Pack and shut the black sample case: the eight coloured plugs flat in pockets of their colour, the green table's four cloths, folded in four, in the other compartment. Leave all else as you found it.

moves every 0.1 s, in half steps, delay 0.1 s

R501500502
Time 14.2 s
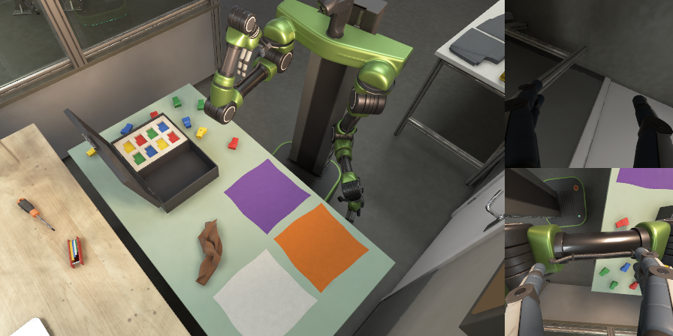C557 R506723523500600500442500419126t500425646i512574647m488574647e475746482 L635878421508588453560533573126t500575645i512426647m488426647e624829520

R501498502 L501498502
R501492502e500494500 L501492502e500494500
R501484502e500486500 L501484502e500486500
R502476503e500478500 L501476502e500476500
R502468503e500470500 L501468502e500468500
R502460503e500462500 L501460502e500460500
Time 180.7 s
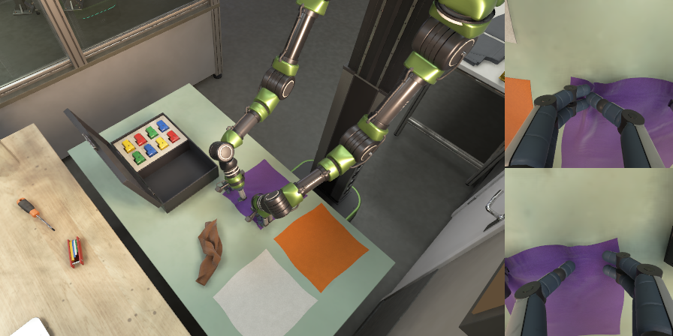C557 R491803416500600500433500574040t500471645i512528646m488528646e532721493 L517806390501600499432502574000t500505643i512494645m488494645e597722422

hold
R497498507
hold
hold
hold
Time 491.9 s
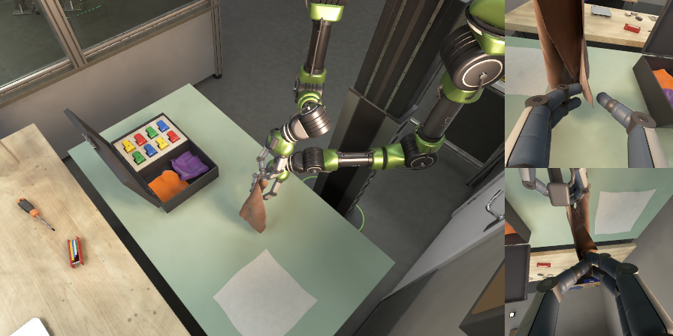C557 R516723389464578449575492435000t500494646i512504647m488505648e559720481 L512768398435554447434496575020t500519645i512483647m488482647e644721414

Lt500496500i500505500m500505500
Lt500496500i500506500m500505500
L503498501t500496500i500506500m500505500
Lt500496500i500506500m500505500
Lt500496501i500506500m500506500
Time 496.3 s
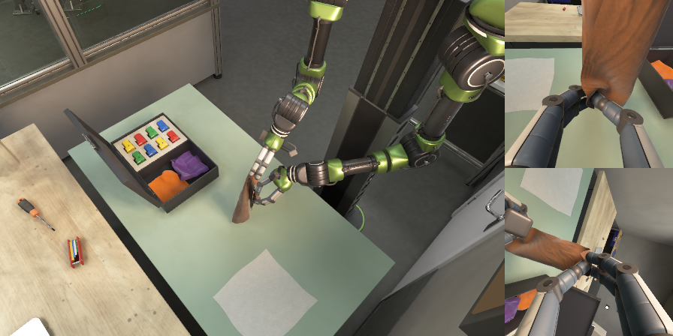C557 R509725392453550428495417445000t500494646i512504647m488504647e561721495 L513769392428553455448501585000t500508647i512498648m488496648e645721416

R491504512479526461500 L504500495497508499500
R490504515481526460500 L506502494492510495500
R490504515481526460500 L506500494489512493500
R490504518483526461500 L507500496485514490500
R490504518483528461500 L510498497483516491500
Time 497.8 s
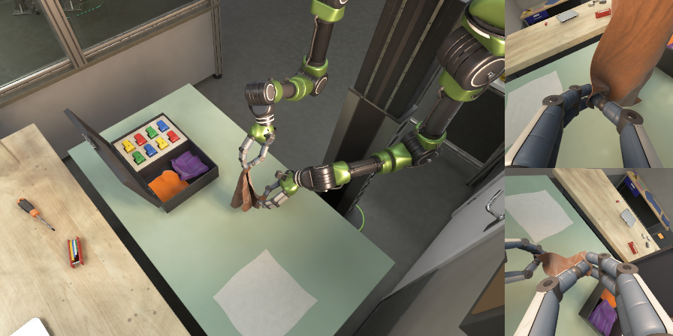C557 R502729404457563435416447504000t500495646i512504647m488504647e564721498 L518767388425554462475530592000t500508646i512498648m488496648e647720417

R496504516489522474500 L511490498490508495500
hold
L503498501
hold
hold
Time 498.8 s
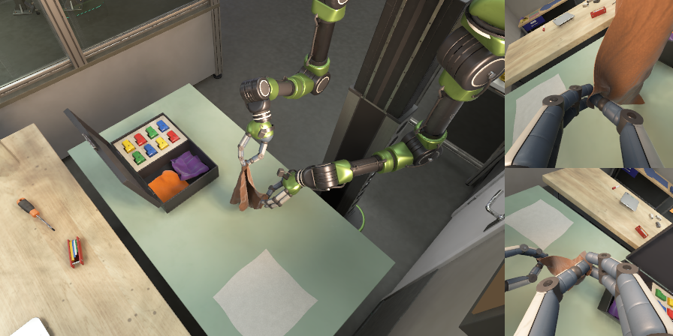C557 R501730406459565436409462520000t500495646i512504647m488504647e566721500 L520765388425554463481537591000t500508646i512498648m488496648e648720418

hold
hold
hold
hold
hold
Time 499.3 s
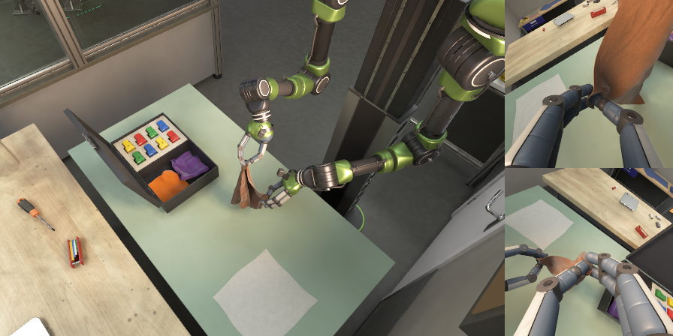C557 R501730406459565436409462520000t500495646i512504647m488504647e566721500 L520765388425555463481537591000t500508646i512498648m488496648e648720418

hold
hold
hold
hold
hold
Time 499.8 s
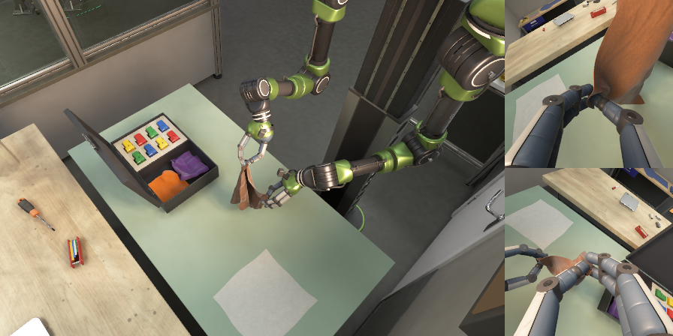C557 R501730406459565436409462520000t500495646i512504647m488504647e566721500 L520765388425554463481537591000t500508646i512498648m488496648e648720418

hold
R500502507494510487500 L505494501496504498500
R497504514490518476500 L509488499492508495500
R495506519485526464500 L512484500490512495500
R495504522484530463500 L512482500489512493500
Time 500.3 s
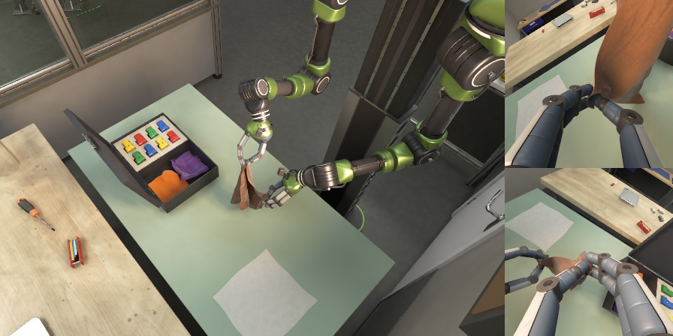C557 R500731408461566436408470526000t500495646i512504647m488504647e566721500 L521764388425555463484539591000t500508646i512498648m488496648e648720418

R495504522485532460500 L511484503489512493500
R495504519486532462500 L510484501488512491500
R496506516486532462500 L510486501488512491500
R498506515486532462500 L510486501486512492500
R498506515486532462500 L510484501486514492500
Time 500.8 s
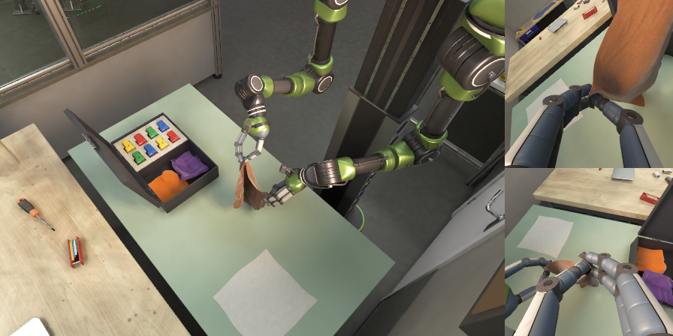C557 R499732412466570438413502549000t500495646i512504647m488504647e570720502 L523761388425556465495548588000t500508646i512498648m488496648e648720418

R498504515487532463500 L510484501483514491500
R498504515487532463500 L510482501483514491500
R498504515487534463500 L510482501483514491500
R499504514488534465500 L510482501482514490500
R499506514488536465500 L510480501482514490500
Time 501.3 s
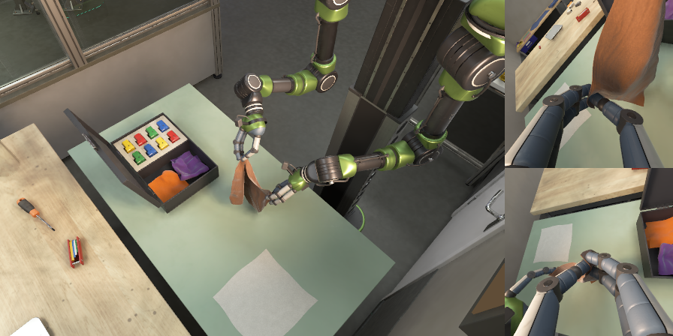C557 R498733414470573438428526565000t500495646i512504647m488504647e573720503 L524758388424556466506557582000t500508646i512498648m488496648e648720418

R501506513488536465500 L508480502482514490500
R499506514488536465500 L508478502483514491500
R499504514490536464500 L507478500483514491500
R499504514491536466500 L509478499483514491500
R500504512491536466500 L509476499483512491500
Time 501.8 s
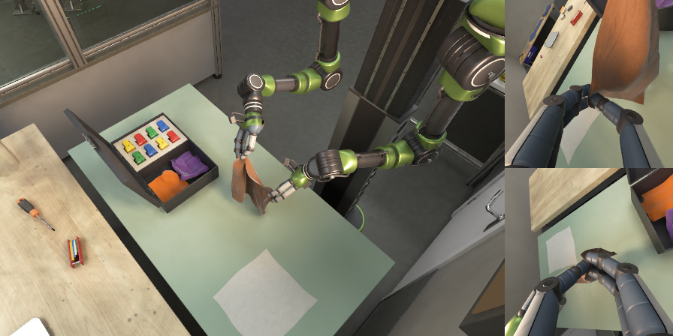C557 R498735417474575440456546577000t500495646i512504647m488504647e578719505 L526754388425557467518565574000t500508646i512498648m488496648e647720417

R500506512491538466500 L508474502485512490500
R500506512491538466500 L508474502485512490500
R500504512491538466500 L508474502485512490500
R502504511492538467500 L508474502483514491500
R502504511492538467500 L507472503483514491500
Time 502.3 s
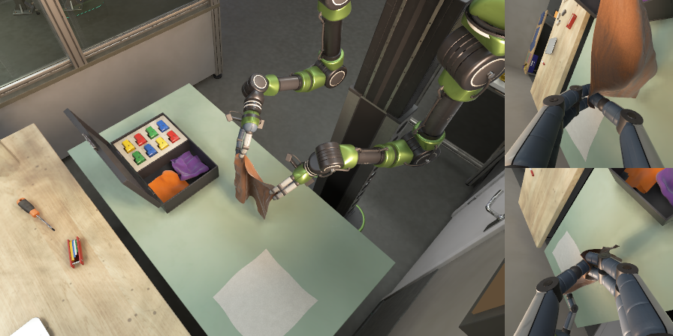C557 R497736419477578441489558581000t500495646i512504647m488504647e582718507 L527749388426558467528572564000t500508646i512499648m488496648e646720417

R502504511492538467500 L507472503484514493500
R502504511492540467500 L505472504486512492500
R502506511492540467500 L505472504486512492500
R502504511492540467500 L504470507485512490500
R502506511492540467500 L504470507483512491500
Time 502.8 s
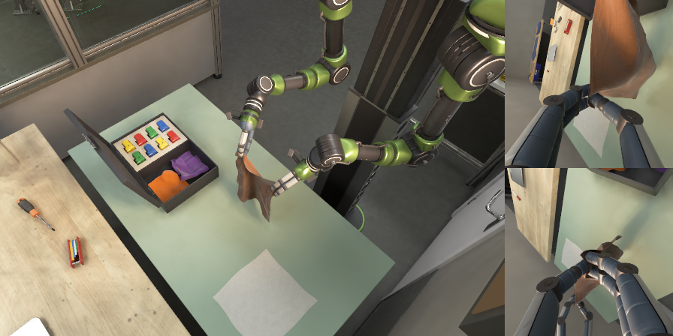C557 R497737421480580443529560575000t500495646i512504647m488504647e586717511 L528743388426559468539576552000t500508646i512499648m488496648e643721416

R502504511493538469500 L504472507484512493500
R502504508493534474500 L503476505487510494500
R501502506495526480500 L503480505490508495500
R502500503497516488500
R502500503
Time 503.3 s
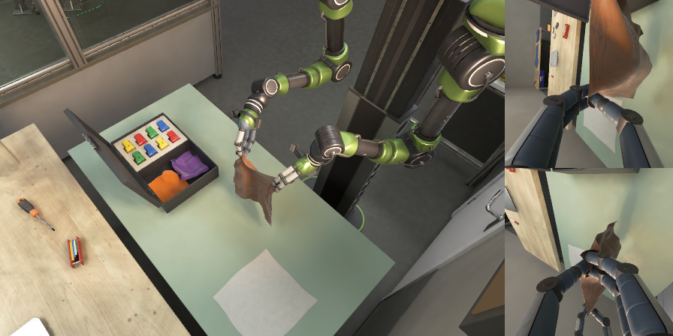C557 R497738423482581444553556564000t500495646i512504647m488504647e587716513 L528739389426559468545579542000t500508646i512499648m488496648e641721415

hold
hold
hold
hold
hold
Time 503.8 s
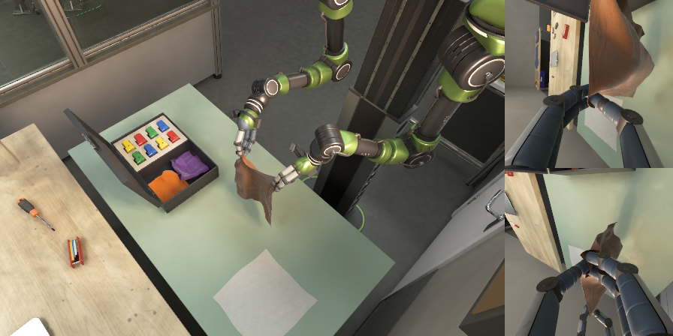C557 R497738423482581444555555562000t500495646i512504647m488504647e587716514 L528739389426559468545579542000t500508646i512499648m488496648e641721415

hold
hold
hold
hold
hold
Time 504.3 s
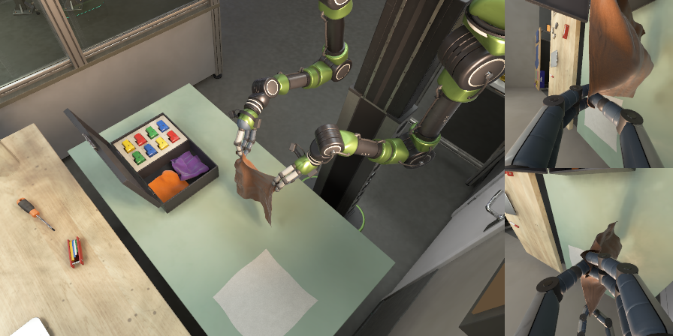C557 R497738423482581444555555562000t500495646i512504647m488504647e587716514 L528739389426559468545579542000t500508646i512499648m488496648e641721415

hold
L502498499
L505498497
L508498493
L509498492
L511500491
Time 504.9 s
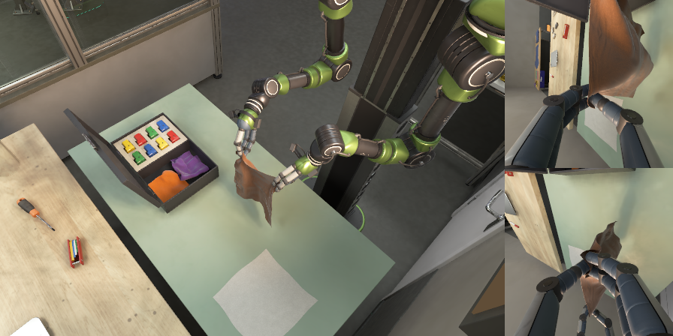C557 R497738423482581444555555562000t500495646i512504647m488504647e587716514 L528739389426560468545579542000t500508646i512499648m488496648e641721415

L511498491
L513498490
L511498491
L511500491
hold
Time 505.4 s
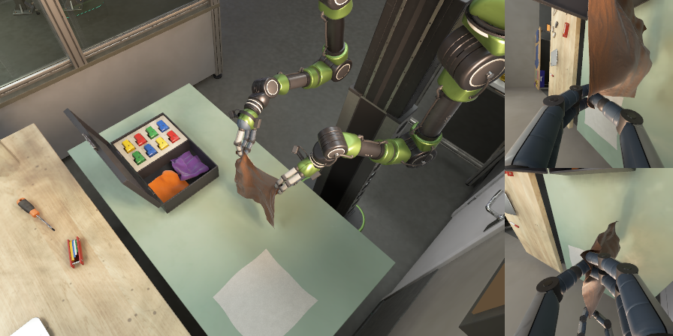C557 R498738423482581444555555562000t500495646i512504647m488504647e587716514 L530738387426560468545579542000t500508646i512499648m488496648e642721416

L507500496
hold
L503498501
hold
hold
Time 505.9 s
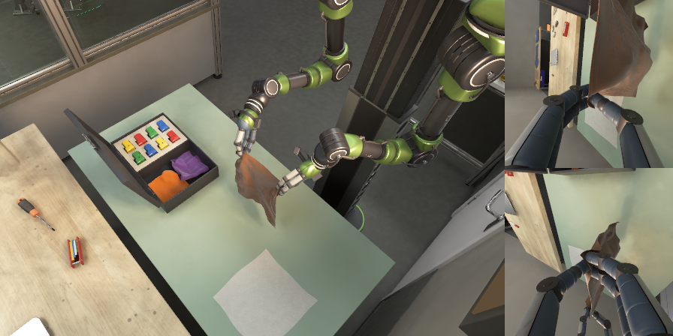C557 R498738423482581444555555562000t500495646i512504647m488504647e587716514 L531739386426559468545579542000t500508646i512499648m488496648e643721416

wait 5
R507500508 L507502508
R511504514499500498500 L511506514
R519512524 L520512525
R523520530500500496500 L524520532
R526528531 L526528531
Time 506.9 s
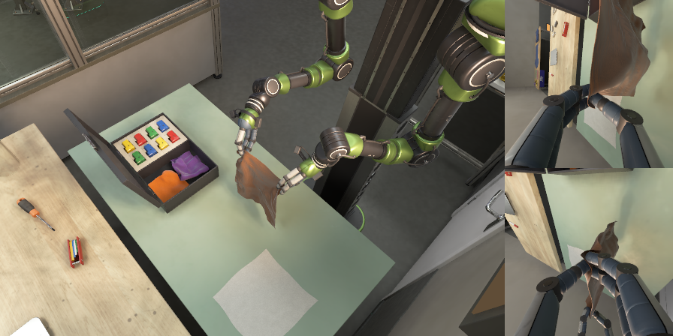C557 R499739424483581444555555562000t500495646i512504647m488504647e589715514 L532739388426560468545579542000t500508646i512499648m488496648e645721416

R524536528 L525536527
R515542517497500499500 L515542514
R503546505 L505546504501500497500
R490546492 L490546492
R482544483498500501500 L481544484501498495500
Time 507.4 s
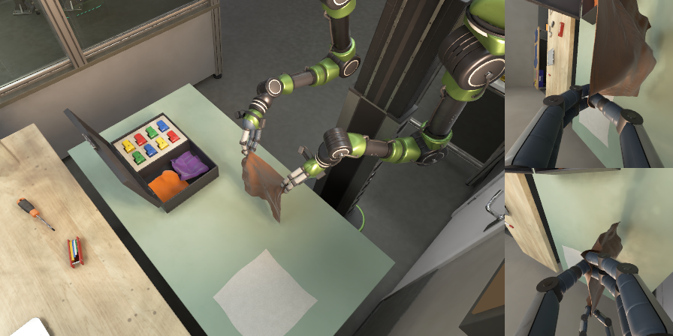C557 R502746429484581443556555562000t500495646i512504647m488504647e595713516 L536747392426560468545579542000t500508646i512499648m488496648e652720417

R478542478497500502500 L476540479
R474540476 L474538476502498496500
R474538476496500500500 L476538475
R473536474 L473536474501498497500
R473534474496500500500 L472534473501498497500
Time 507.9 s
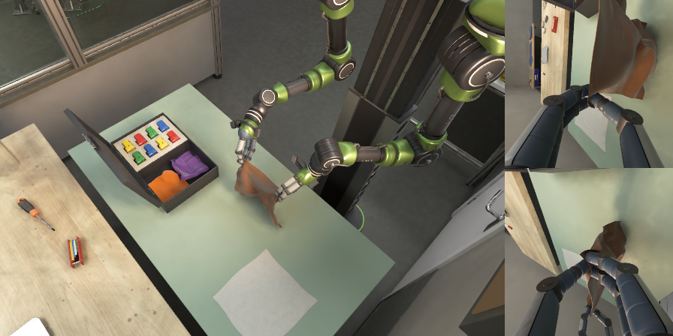C557 R498755425483579442556556561000t500495646i512504647m488504647e590715514 L532755388429562468547577543000t500508646i512499648m488496648e647720416

R472534473 L472534473
R470534474497500502500 L471532471501498497500
R470532474 L472532473
R472532473 L472530473502500496500
R472532473498500501500 L472532473502500496500
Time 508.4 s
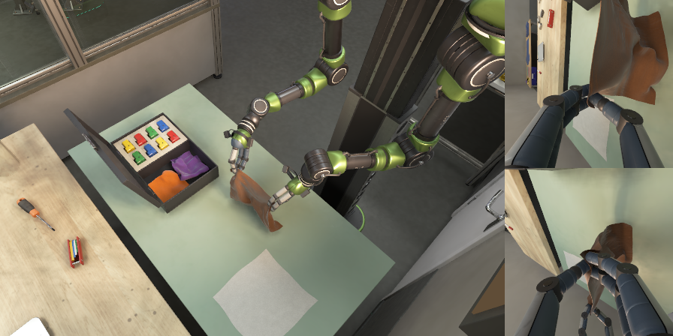C557 R491763419483578440556558559000t500495646i512504647m488504647e581718509 L525763382430564467548576544000t500508646i512499648m488496648e638721415

R471530471497500502500 L469530472
R469530472 L469530472501498497500
R469528472 L471528471
R469528472498500501500 L471528471501498497500
R471528471496500500500 L471528471
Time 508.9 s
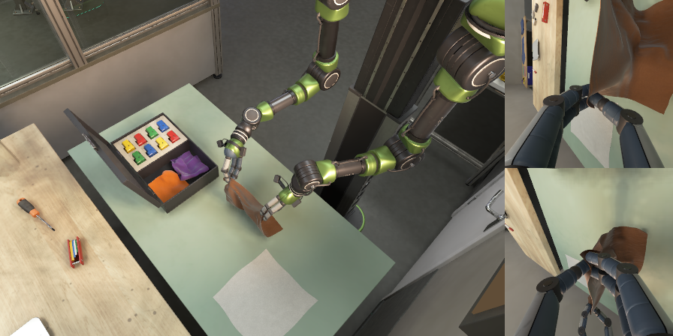C557 R485769413483577438555559559000t500495646i512504647m488504647e575720505 L519769376432565467549574545000t500508646i512499648m488496648e631721412

R471528471 L468528470501498497500
R469528472 L468528470
R469530472498500501500 L469528472501498497500
R469528472497500502500 L469528472
R471528471 L472528473502498496500
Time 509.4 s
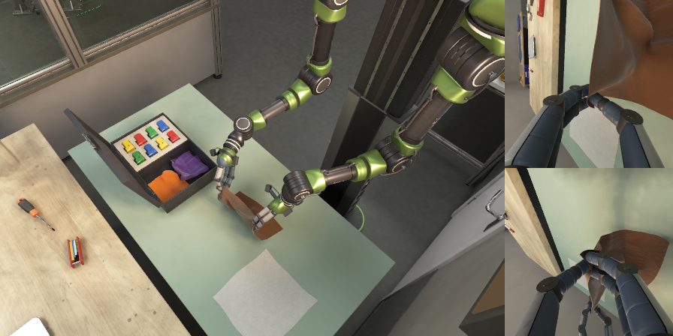C557 R478775407482576437555561558000t500495646i512504647m488504647e567721500 L512775370433567467550573546000t500508646i512499648m488496648e622720409

R476524475 L476524475
R481518481 L481518481
R488510488 L490510487499500498500
hold
hold
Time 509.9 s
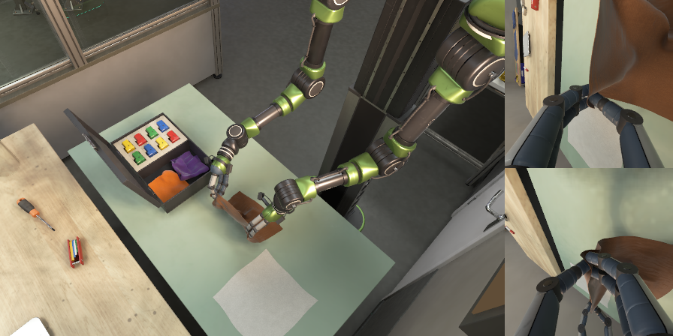C557 R473780402482575436554562557000t500495646i512504647m488504647e560721495 L507780366435568467551572547000t500508646i512499648m488496648e615718406

hold
L501498502
hold
R500500500 L499500498
R498504497 L499504494
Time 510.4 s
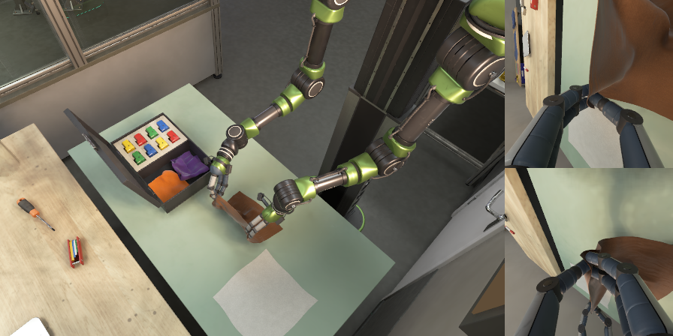C557 R473780402482575436554562557000t500495646i512504647m488504647e560721495 L507780365435568467551572547000t500508646i512499648m488496648e614718406

R492508491 L496506489502500499500
R486512485502500499500 L492512484
R482514483 L488514479503500498500
R481518481506500499500 L487518478502500496500
R481518481506500499500 L484518477502500496500
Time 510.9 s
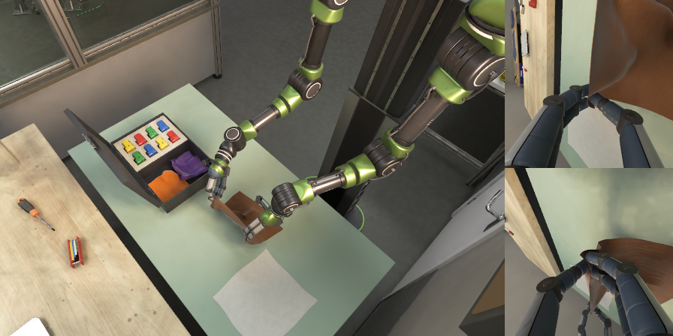C557 R471782400482575437555561557000t500495646i512504647m488504647e557721492 L505782363435569467552571547000t500508646i512499648m488496648e612717404

R481518481508500498500 L482518478502500496500
R483516484506500499500 L484516482502500496500
R487512487506500499500 L487514487502500496500
R492508491 L490510492
L495506496502500499500
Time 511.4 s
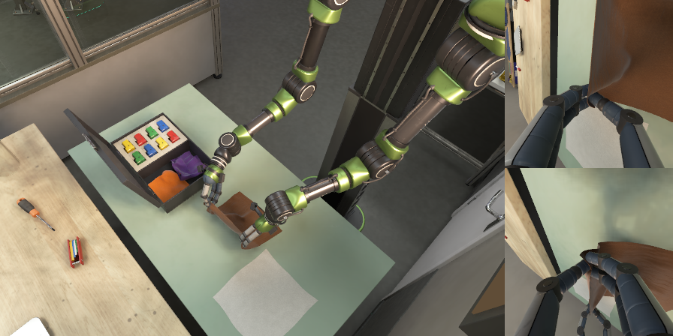C557 R467786396483578440555558560000t500495646i512504647m488504647e550720488 L501786359437571469554569549000t500508646i512498648m488496648e604715400

R500500500 L499500498
hold
hold
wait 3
L503498498
hold
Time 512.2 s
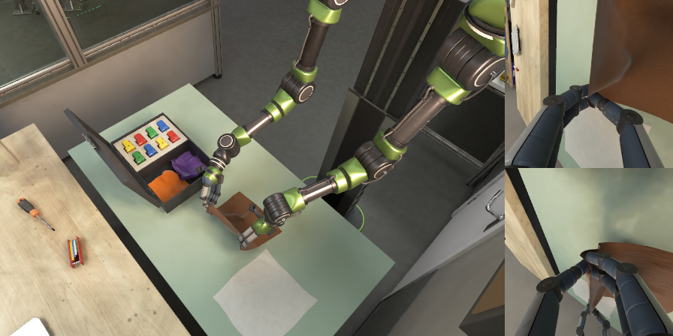C557 R466787396483579441555557560000t500495646i512504647m488504647e550720487 L501787358438572469554568549000t500508646i512498648m488496648e603714400

hold
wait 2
R505492504 L507494503
R510486508498500501500 L511486507
R517480513497500502500 L519480512498500501500
R523476519494500501500 L526476517
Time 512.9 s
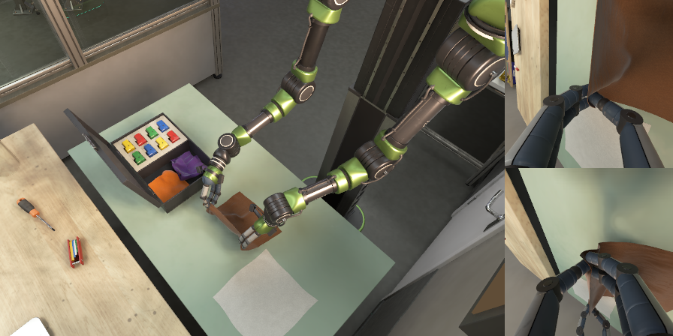C557 R467786396483579441555557560000t500495646i512504647m488504647e551720488 L501786358438572469554568549000t500508646i512498648m488496648e604715400

R531480524494500501500 L531480521498500504500
R534486526494500501500 L535486523
R536492529 L539494526
R536496529496500500500 L539496526498500501500
R536498529496500500500 L539498526498500501500
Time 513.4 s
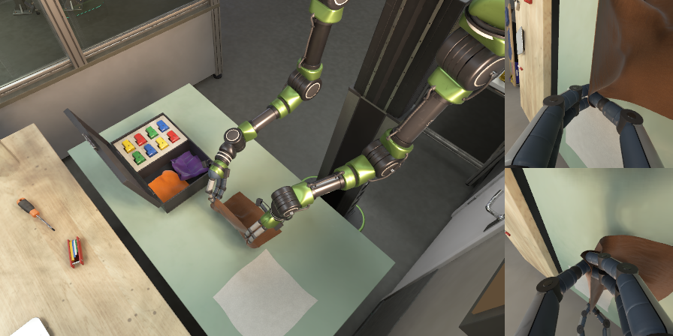C557 R472783401483576438555560558000t500495646i512504647m488504647e557721493 L507783362436570468553570548000t500508646i512498648m488496648e612718404

R536500529 L538500528
R536500529497500502500 L537500527
R536504529497500502500 L537502527498500501500
R536508529 L537508527
R534514526496500500500 L534514526
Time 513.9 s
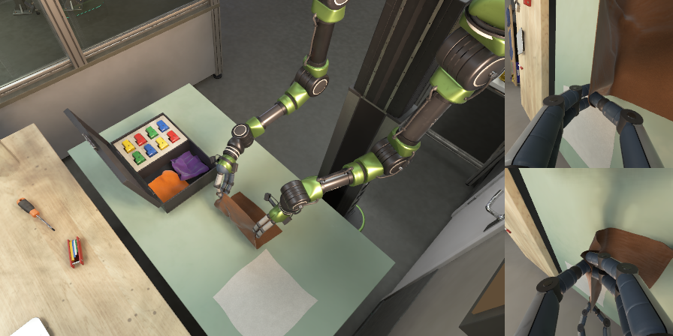C557 R479783406482575436554562557000t500495646i512504647m488504647e565721498 L514783367436570468553570548000t500508646i512498648m488496648e620720408

R533520527496500500500 L533520524
R531524524 L531524524
R529526525497500502500 L531526524
R528528523497500502500 L528528523
R528528523 L528530523
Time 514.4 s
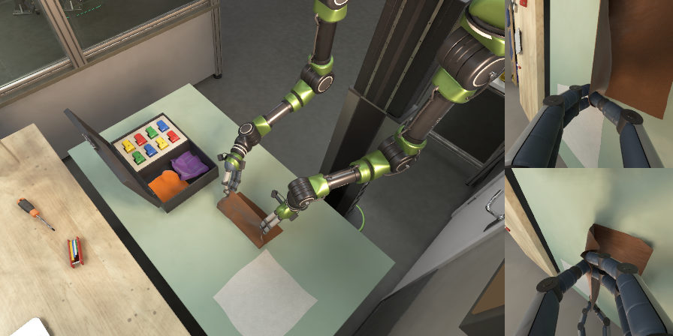C557 R486787411482573434554563555000t500495646i512504647m488504647e570720502 L521787372436570467553571547000t500508646i512498648m488496648e627721411

R528530523 L527530521
R528532523497502499500 L528530523
R525530522 L527532521
R524532521497500502500 L526532519
R524532521 L526534519
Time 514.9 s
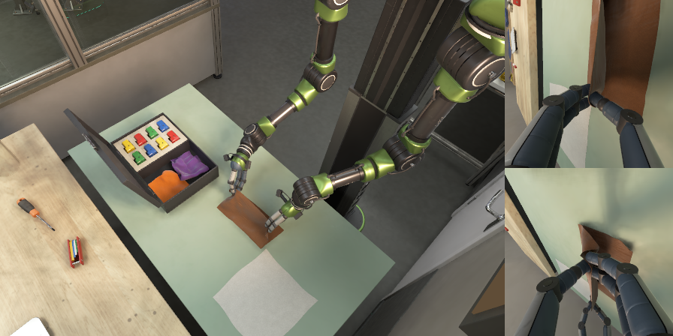C557 R491793416481572433554565554000t500495646i512504647m488504647e573720503 L526793376436570467553571547000t500508646i512498648m488496648e632721413

R523534519498500501500 L523534519
R523534519 L523534519
R519530516 L519530516
R515524514 L517522513
L511512507
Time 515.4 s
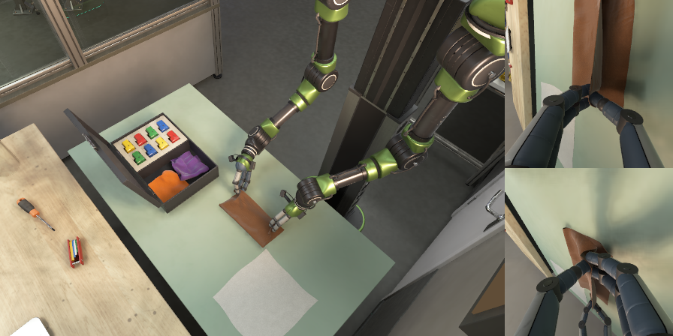C557 R495800419481571432554566553000t500495646i512504647m488504647e573720504 L530800380436570467553571547000t500508646i512498648m488496648e635721414

hold
hold
hold
R506502506 L505502504
R510504508m500493497 L510504508t500491496i500507496
Rt500504498i500497498m500497498 L509502506t500495497i500503497m500504497
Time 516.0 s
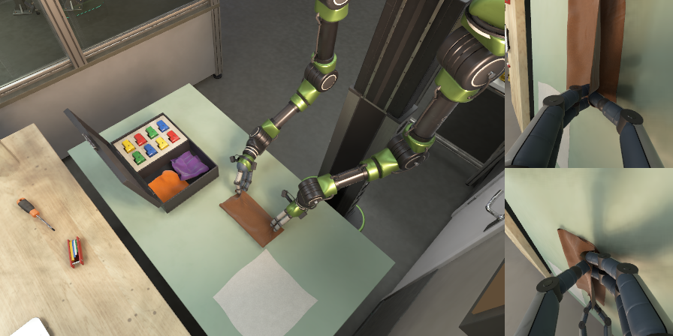C557 R496802420481571432554566553000t500495646i512504647m488504647e573720503 L531802381436570467553571548000t500508646i512498648m488496648e636721414

R504498502t500501499i500500499m500500499 L504498502t500497498i500499498m500501498
R499494498t500489500i500511500m500511499 L499494498t500508499i500488499m500489499
R497492495t500486500i500513500m500513499 L498492497t500511500i500485499m500486499
R501494502t500487500i500513500m500513499 L502494499t500511500i500486500m500487500
R507496508t500495500i500506500m500506500 L509494504t500505500i500493500m500494500
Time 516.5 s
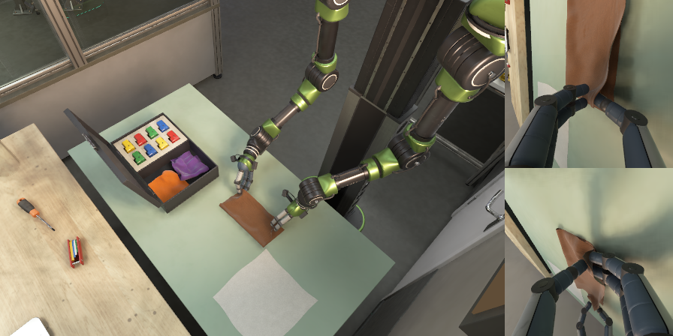C557 R497802421481571432554565553008t500487646i512512647m488511646e574720504 L532802381436570467553571547008t500513645i512489646m488489646e636721414

R516496518 L521496511i500498500
R522494524 L528494516
R525490529i500499500 L534490517i500501500
R524484528500498500500 L534484517
R520478518504494502500 L532480514500498500500
